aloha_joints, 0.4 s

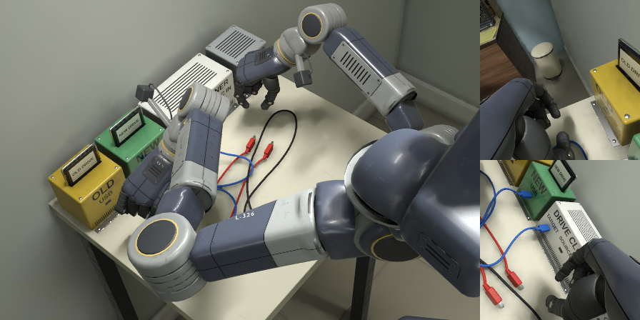R joints -51 50 50 72 -8 -75 -46, 573 76 81, 7 4 -100, 66 75 8, 11, tips 15 29 124, 15 66 125, 6 43 74, -10 40 66, -21 39 59. L joints 50 73 -97 87 37 -106 147, 517 382 84, 29 12 -95, 27 -96 -4, 10, tips 18 -29 106, 18 -65 108, 6 -44 74, -10 -40 66, -21 -39 59. Torso joints 568. Base. Camera -226 610 1112, 53 -32 -78, -59 -80 -7
[0.874, 1.282, -1.689, 1.515, 0.647, -1.841, 2.573, 0.11, 0.018, -0.029, 0.106, 0.018, -0.065, 0.108, 0.006, -0.044, 0.074, -0.010, -0.040, 0.066, -0.021, -0.039, 0.059, -0.888, 0.869, 0.864, 1.251, -0.145, -1.314, -0.807, 0.11, 0.015, 0.029, 0.124, 0.015, 0.066, 0.125, 0.006, 0.043, 0.074, -0.010, 0.040, 0.066, -0.021, 0.039, 0.059, 0.568, 0.000, 0.000, 0.000]

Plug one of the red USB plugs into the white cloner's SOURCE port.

[0.874, 1.286, -1.691, 1.515, 0.650, -1.841, 2.574, 0.11, 0.018, -0.029, 0.106, 0.018, -0.065, 0.108, 0.006, -0.043, 0.074, -0.010, -0.040, 0.066, -0.021, -0.039, 0.059, -1.039, 0.832, 0.869, 1.256, -0.418, -1.191, -0.329, 0.11, 0.015, 0.029, 0.124, 0.015, 0.066, 0.125, 0.006, 0.043, 0.073, -0.010, 0.040, 0.066, -0.021, 0.039, 0.060, 0.568, 0.000, 0.000, 0.000]
